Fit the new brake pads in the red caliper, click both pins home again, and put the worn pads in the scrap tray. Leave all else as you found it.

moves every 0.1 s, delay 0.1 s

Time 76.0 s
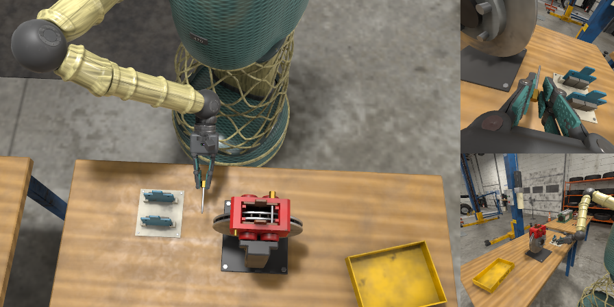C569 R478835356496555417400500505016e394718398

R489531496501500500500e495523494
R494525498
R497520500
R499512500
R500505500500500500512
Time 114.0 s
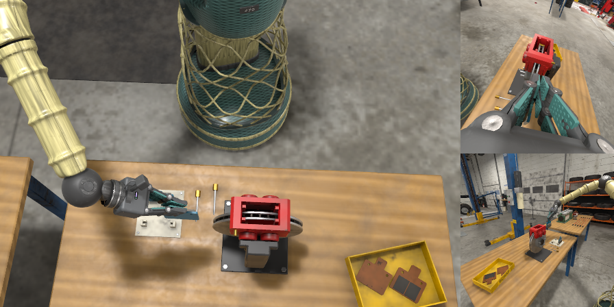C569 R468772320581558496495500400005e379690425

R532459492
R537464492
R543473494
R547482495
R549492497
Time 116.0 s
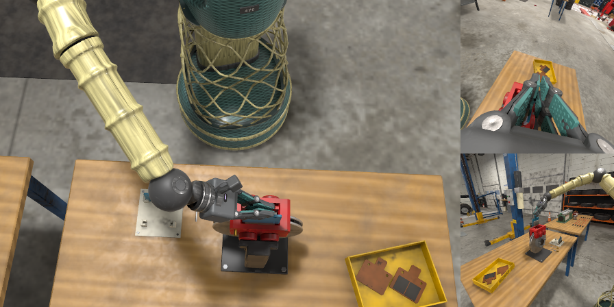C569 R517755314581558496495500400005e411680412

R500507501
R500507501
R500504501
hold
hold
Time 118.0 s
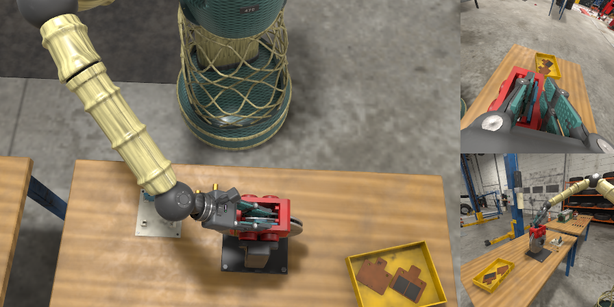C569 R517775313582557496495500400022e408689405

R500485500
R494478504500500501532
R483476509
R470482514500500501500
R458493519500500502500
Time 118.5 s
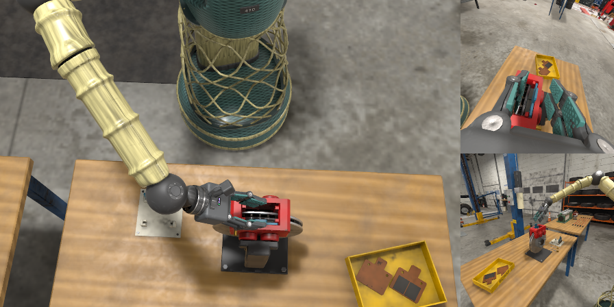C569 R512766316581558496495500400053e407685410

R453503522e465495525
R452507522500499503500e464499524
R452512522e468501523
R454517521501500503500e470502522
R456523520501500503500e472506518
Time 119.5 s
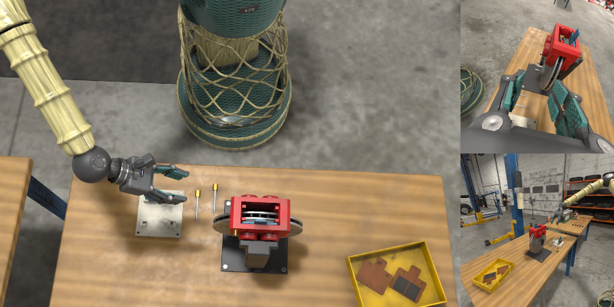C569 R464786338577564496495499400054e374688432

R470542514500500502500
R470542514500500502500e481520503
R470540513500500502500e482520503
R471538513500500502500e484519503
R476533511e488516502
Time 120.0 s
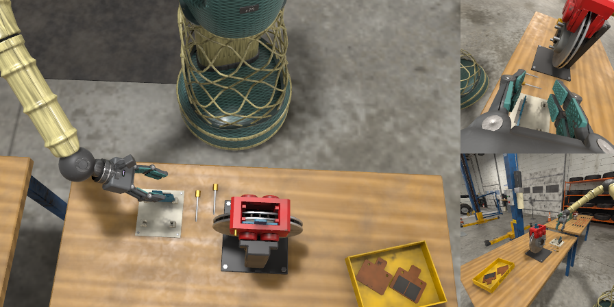C569 R447809345575566496495499400054e362699435

R483524508500500502500e492511501
R490514505e496506501
Re499502500
R501500501
hold
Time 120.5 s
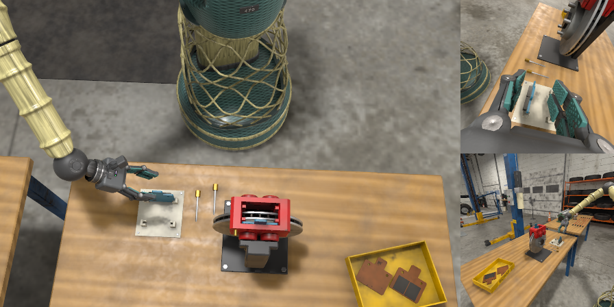C569 R440818348574567496495499400054e358705436

hold
R504506500501500500472
R507513500
R509517499
R508518500500501500500
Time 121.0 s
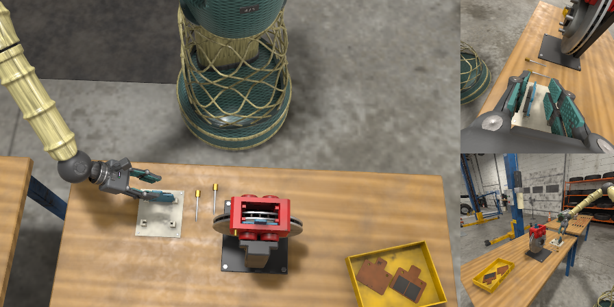C569 R442822348574567497495500400028e358706434

R506517500
R503514500
R501508501
R500502501
hold
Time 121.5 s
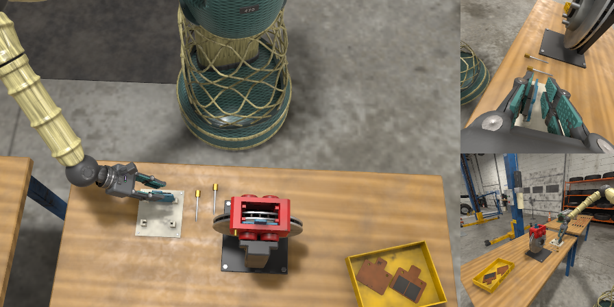C569 R444830348574567496495501400026e359711429

R501499500500500500474
hold
hold
hold
hold
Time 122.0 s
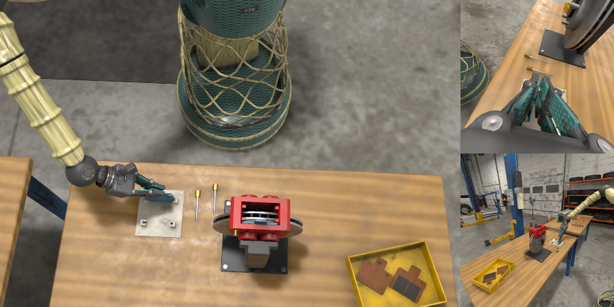C569 R444830348574567496495500400005e359711429

hold
R500494501
R500487501
R501476501
R502469501500501501500e502481513
R504464498500507500500e501478517
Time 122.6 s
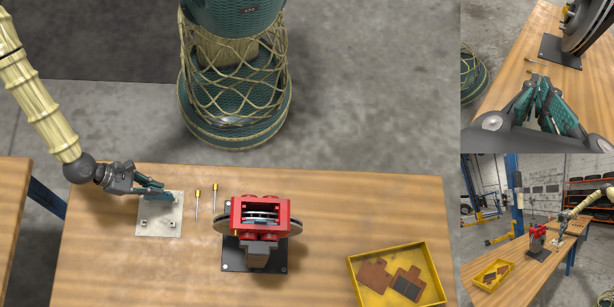C569 R444823348574567496494500400005e359707432

R507462494500514500500e503475519
R510465490500520500500e505473520
R513468488500525500500
R514470487500528500500
R513471487500529500500
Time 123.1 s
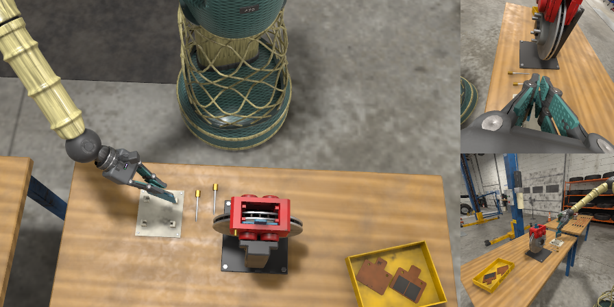C569 R449805343568567471460500408005e362693442

R513472487500529500500
R513473488500529500500
R514473488500529500500
R515472489500529500500
R515473489500529500500
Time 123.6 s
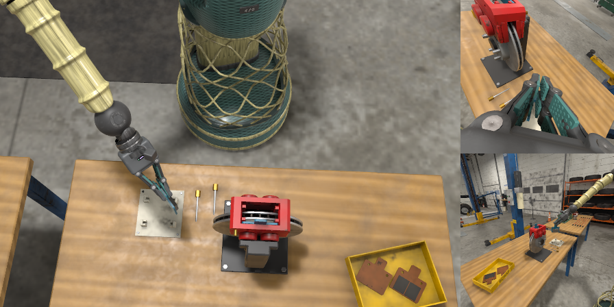C569 R455790336542567439418500443005e376675446

R517473490500528500500
R518474490500528500500
R518475491500528500500e558474497
R519475492499528500500e540487493
R518475492500528500500e540490492
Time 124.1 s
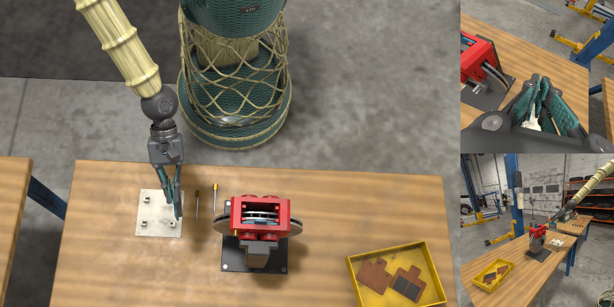C569 R465774330500567426400500500005e412655444

R520475493500528500500e553487494
R524475495499528500500
R527475496499529500500
R526476496500529500500
R527478497500529500500
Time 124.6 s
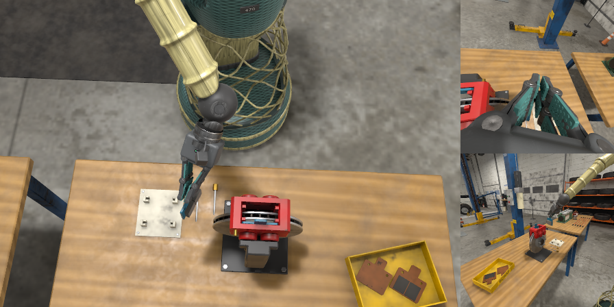C569 R476762327464567435412499548005e437650442

R529478498499528500500
R531478499499528500500
R531479499499529500500
R532482498499528500500
R535486498499528501500
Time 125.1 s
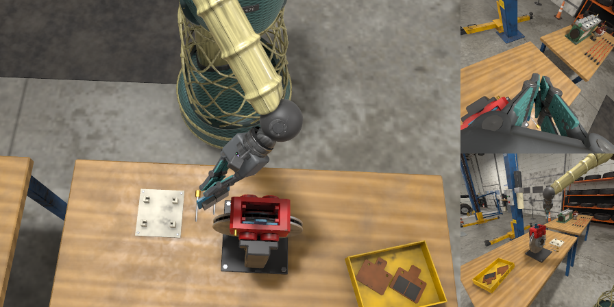C569 R491751327436567464450499587005e465653435

R536492498499526501500
R536499498499523500500
R535507498500519500500
R533512498500516501500
R528513499499513501500
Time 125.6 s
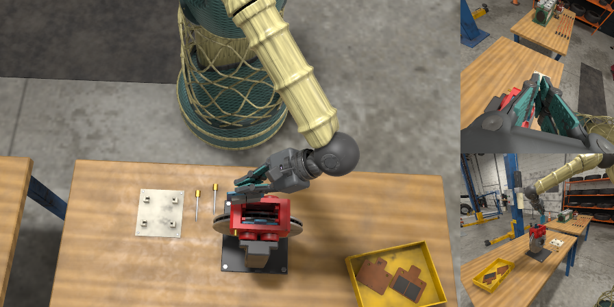C569 R511750326426567495492499600005e489666423

R522510499499510500500
R511504500
R503500500500501500500
hold
hold
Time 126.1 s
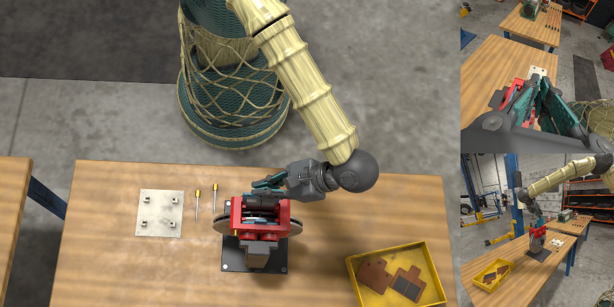C569 R519754326426567503504500600005e497675418

R500501499
R501503499
R501506499
R501507500
R500507500
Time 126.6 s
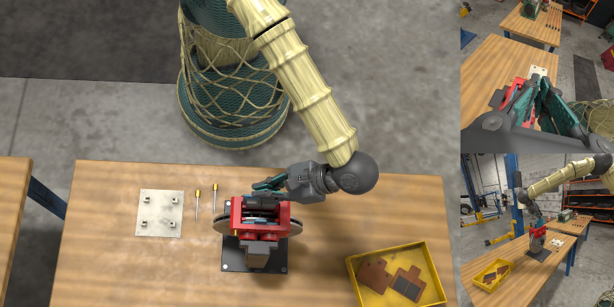C569 R519756325426567503504500600005e498676417

R500507500
hold
hold
R500499501
hold
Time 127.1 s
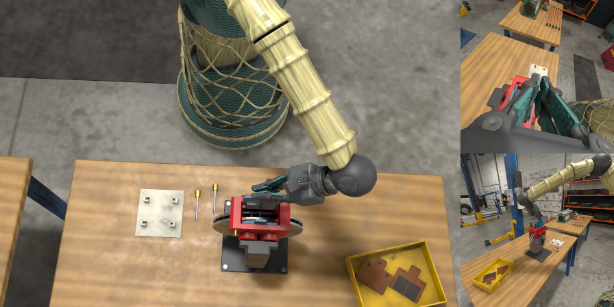C569 R519759325426567503504500600005e498677416

R500500500
R500508500
R500518501
R500526501
R500529501
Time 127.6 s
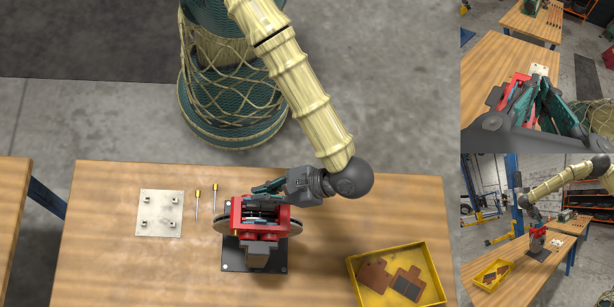C569 R519765325426567503504500600005e498679415

R500525501
R500517500
R500508501
hold
hold
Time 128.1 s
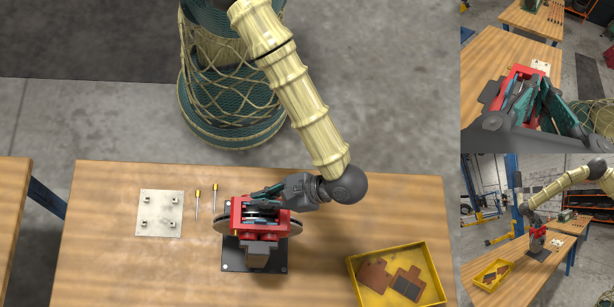C569 R519775325425567503504500600005e500683412

R501500500
R500501500500501499516
hold
R500501500500500500500
hold
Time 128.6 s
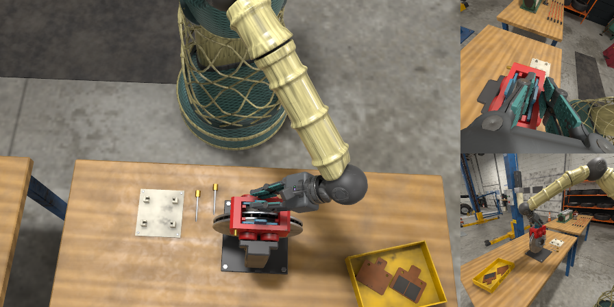C569 R519775325426567504505500600022e500683412

R500498500
R500490501
R500481501500499500528
R496474504499496500500
R491472508499493500500
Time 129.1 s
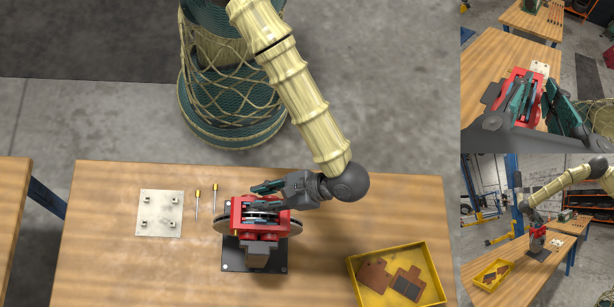C569 R519769325426567502503500600036e499681413

R485482514499488501500
R481495517499484501500
R480501519499482501500
R479503519499481501500
R479505519499482501500
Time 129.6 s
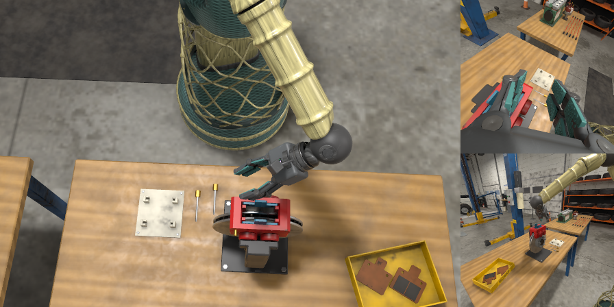C569 R509764334427565480476502597050e491665426

R479507518499482501500
R480510517499482501500
R480512517499482502500
R480516517499482502500
R481519516499482501500
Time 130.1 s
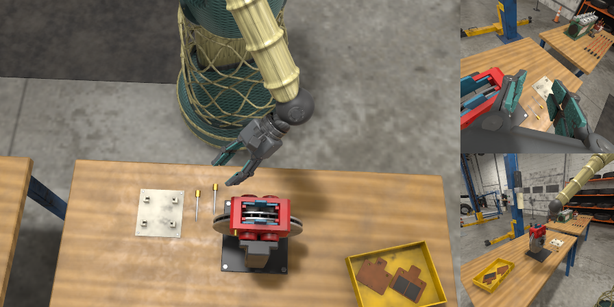C569 R497770344437562454443503582050e481653440

R481525514499482501500
R482530513499483501500
R484538512499483501500
R485544510499483501500
R486548509499483501500
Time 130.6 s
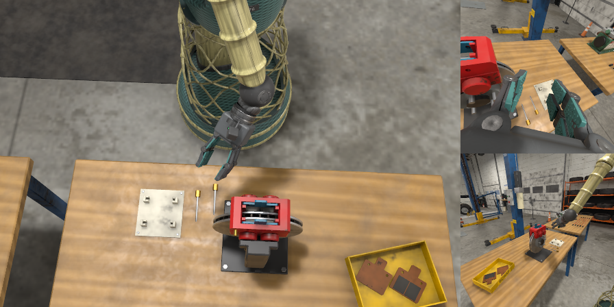C569 R487787351454560434419502558050e478650444

R486550507499484501500
R486551507500484501500
R488551507500484501500
R488551508499484500500e476537447
R488551508498484500500e477542448
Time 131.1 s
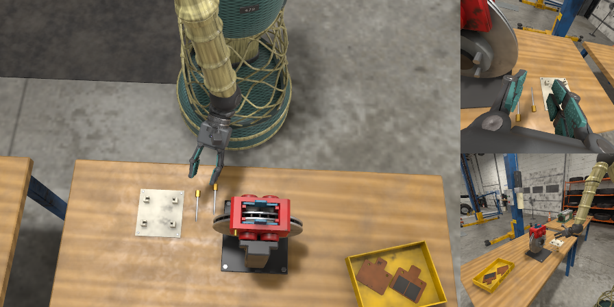C569 R480815356475558423405501531050e473663423

R488548507498485501500e476545451
R489544506499486501500e472545455
R491534505499489501500e465539464
R493523504499493500500e463530475
R497511502500496500500e476516488
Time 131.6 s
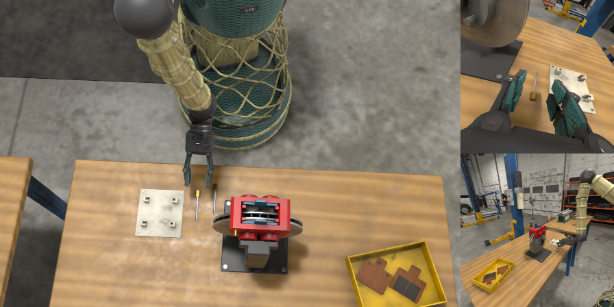C569 R474838359494556418400500507050e458686398

hold
hold
hold
hold
R500500500
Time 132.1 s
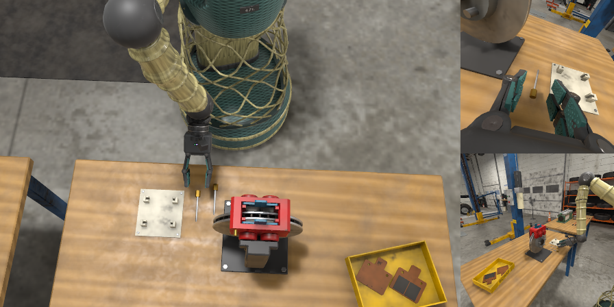C569 R474840359496557418400500504050e452690395

R500500500
R500500499
hold
R500500500
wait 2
R500506496500500500480e486510494
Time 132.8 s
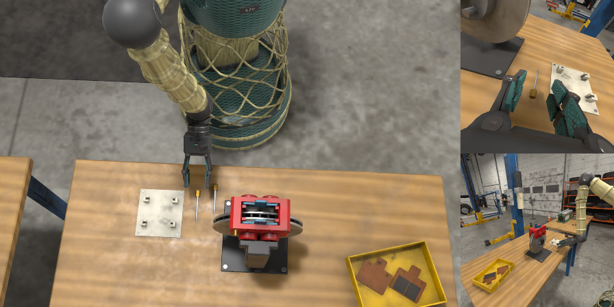C569 R473840359496557418400500504050e452690395

R500512492e472519488
R499516489e468525486
R499517489e469527487
R500515492499500500500e476525489
R500513496e483520491
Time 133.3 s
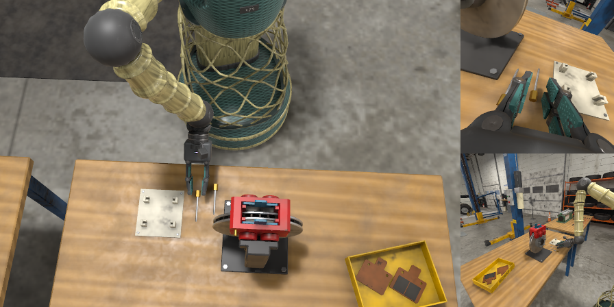C569 R473847355496557418400500505030e439700389

Re490511495
R500502500
hold
R500500500500500500490
R500500500500500500490
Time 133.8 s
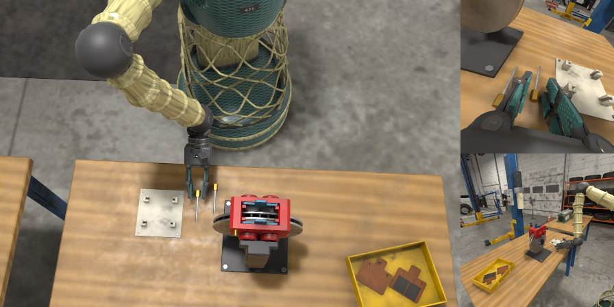C569 R473850354496556417400500505030e434706387

R500500500500500500490
R501500501500500500480
hold
hold
R500500500
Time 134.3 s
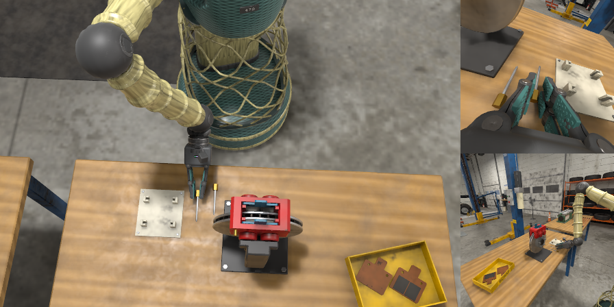C569 R473850354496556417400500505016e435706387

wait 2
R500492501e485496504
R501482502e467494509
R505470504e457491515
R509463505e470481518
R513463506e492473518
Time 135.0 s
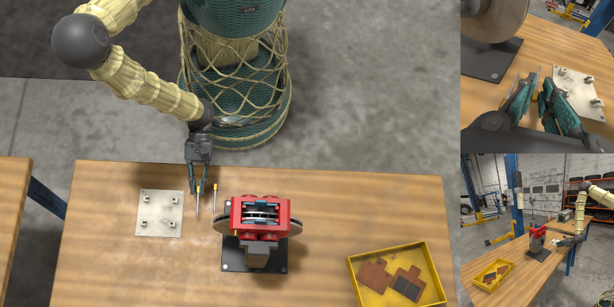C569 R474841355496556417400500505016e423703391

R516466506e505472516
R517470506e509474514
R517471505e510475515
R521467506e512472518
R525461507e514468522
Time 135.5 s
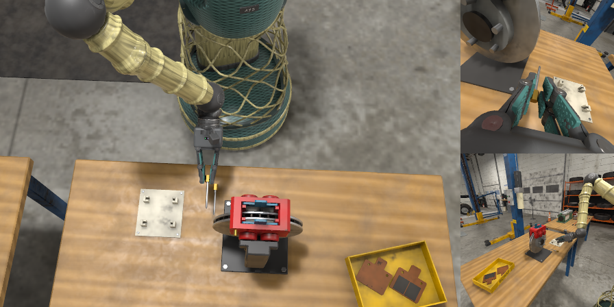C569 R483823358496556417400500505016e423689400

R527458507499500500500e515467524
R528458505e516468526
R529459504499500500500e516470526
R529459504498500500500e516472526
R529459503497500500500e516474526
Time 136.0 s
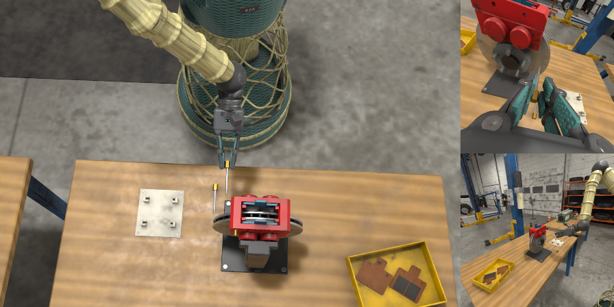C569 R499800361496555416400500505016e432671413

R528462501
R524468497498499500500
R519474493
R511485489499500500500
R506492486
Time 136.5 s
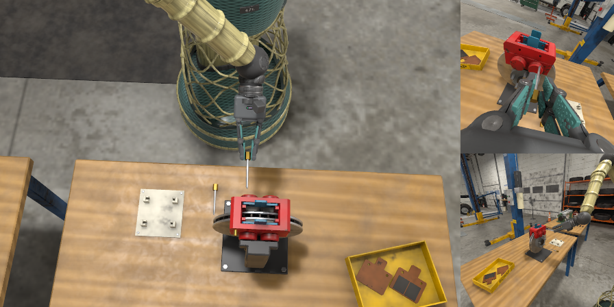C569 R512782359496552415400500505016e438660425

R502497491
R500499497
hold
hold
R501500496499501500500
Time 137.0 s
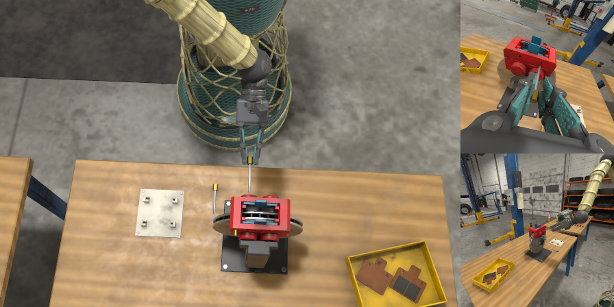C569 R512781356496552414400500505016e438660425

R500500493
R500500490
R500500487
R499500484e501502497
R499500481
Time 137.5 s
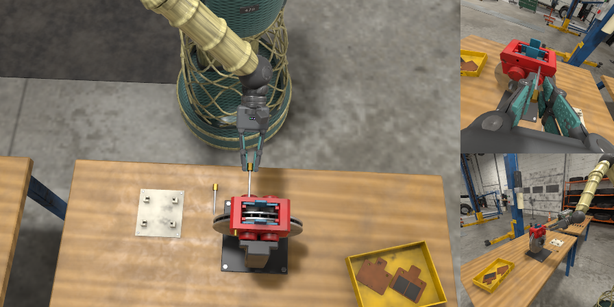C569 R512781351495551414400500506016e439661423

R500500482
R500500484
R500499489
R500498493499500500512
hold
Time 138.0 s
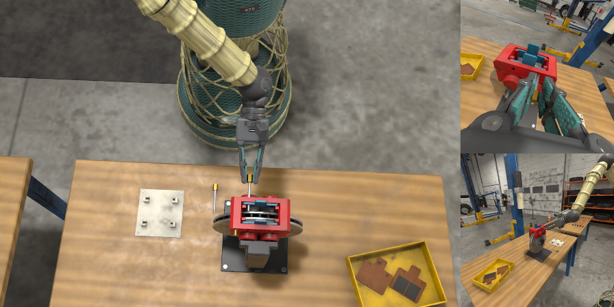C569 R512781343495552414400500506016e438663421

hold
R500500500
R500500502
R500501508
R501503515
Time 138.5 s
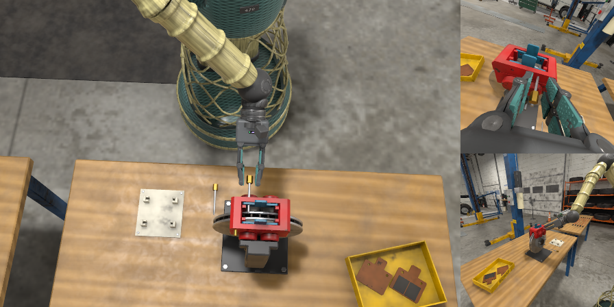C569 R512782343495551414400500506028e438663421

R501503518
R501503517501499500500
R501502511
hold
hold
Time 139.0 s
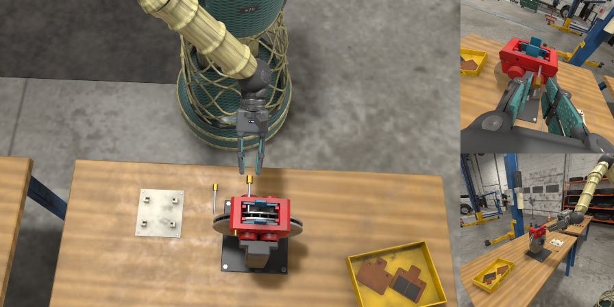C569 R512783350496551414400500505028e438663422

R500500500500500500472
hold
hold
hold
hold
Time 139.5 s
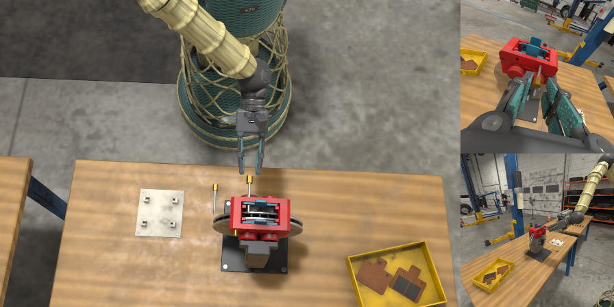C569 R512783350496551414400500505028e438663422

hold
hold
hold
R501500499
R500501494
R500501487
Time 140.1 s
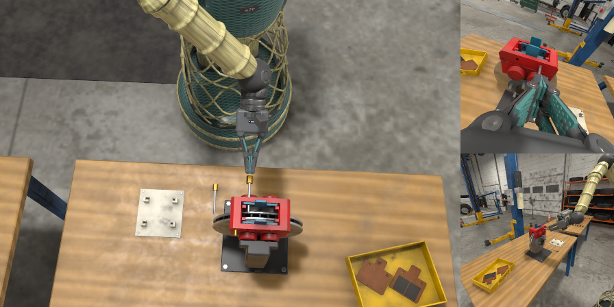C569 R512783350496551414400500505000e438663422

R499500481
R499500479e502503496
R499500472e503505494
R499502471e501507492
R499502476e500507492
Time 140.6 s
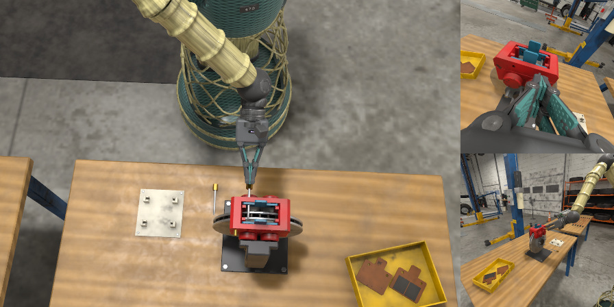C569 R512783342496552415400500505000e438664420

R499501479e500507492
Re500505495
R501502499500500500500
hold
R500501498
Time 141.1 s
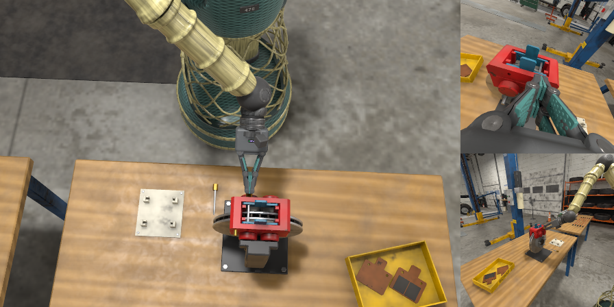C569 R512783338496552415400500505000e438665419

hold
hold
R501500507
R500501517500500500540
R498506527500500500540
R495513533500500500540
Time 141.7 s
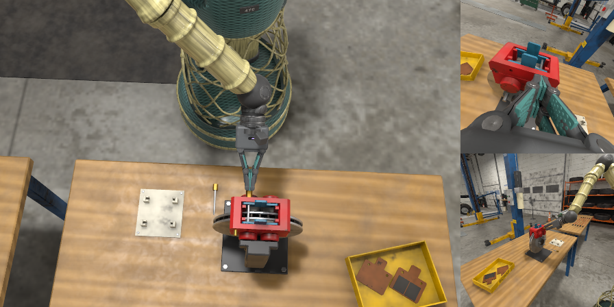C569 R512784341496553415400500505000e438664419

R490527528500500500531e503507491
R485538521501500500500e503516482
R481544515e500523475
R480546512501500500500e499527471
R480547511501500500500e499530470
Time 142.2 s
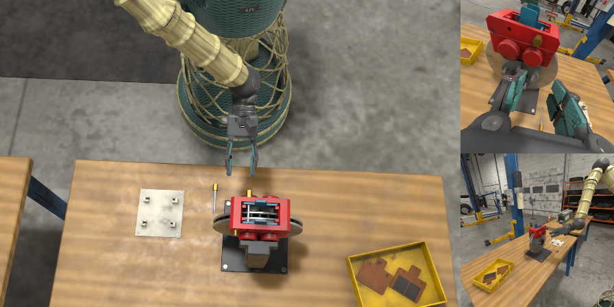C569 R505799354496553415400500505050e438670413

R480547511501500500500e499532471
R480546511501500500500e499534472
R480545511501500500500e498536473
R480544510501500500500e498536474
R482540510501500500500e487541475
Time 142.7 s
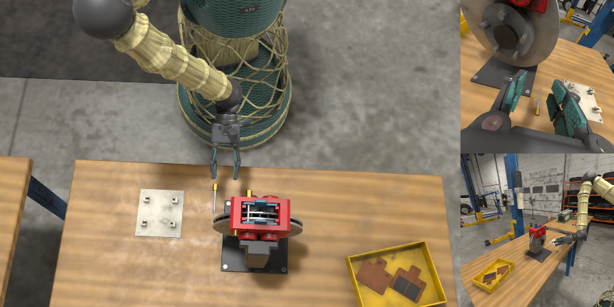C569 R494825361497555416400500504050e437689397

R486531508e476541479
R491521505501500500500e481529487
R496510503
hold
hold
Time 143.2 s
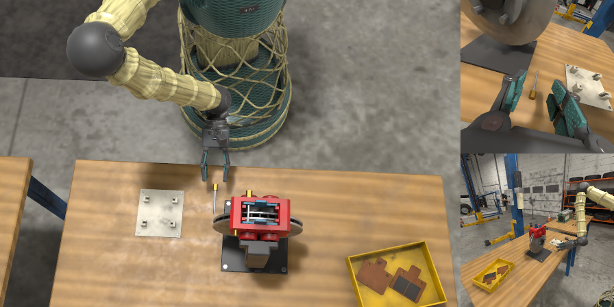C569 R487840364497556417400500504050e430706387

R500500500
R500501499500500500480
R500505496
R500511493
R499516490
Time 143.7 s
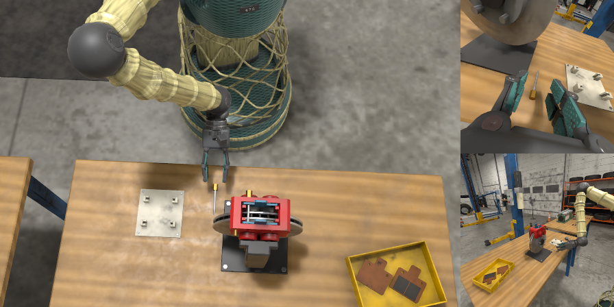C569 R487841364497556417400500504036e430707387

R499518490
R500516493
R500513496
R500507499
hold
